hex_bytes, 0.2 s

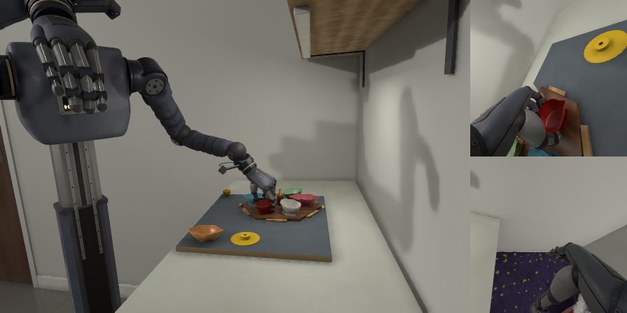R -223 -7 456, 0 100 -1, 63 0 -77, 96, tips 15 -12 123, 21 106 124, 4 106 125, -13 107 122, -28 104 102. L 88 379 1022, 15 98 14, -72 1 69, 34, tips 15 -13 124, 15 -78 125, 6 -45 63, -10 -42 56, -22 -42 51. Base. Camera 1250, -1 19 98, 100 6 0

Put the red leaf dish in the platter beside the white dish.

8008008008008008000008008008008008008008008008008008008008008008008008008008008008009A57FE82A8017FE7D4801800800800800800800800800800800800800
